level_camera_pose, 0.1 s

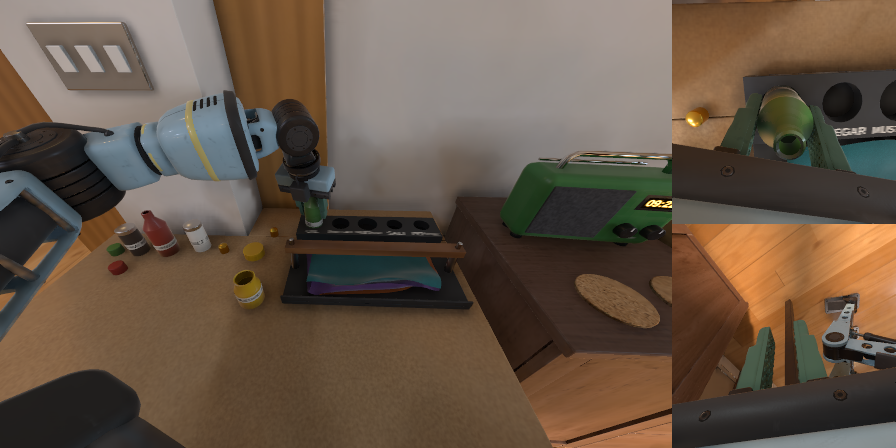R 435 310 -155, 0 100 1, -37 1 -93, 20. L -54 304 441, 7 97 25, 96 0 -29, 41. Base. Head 22 38. Camera 372, 0 62 79, 100 0 0
R609577211500600501463501407020 L487576360507597525596500471041 B500500500 E500500

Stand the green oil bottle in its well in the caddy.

L487576360507597524596500471056
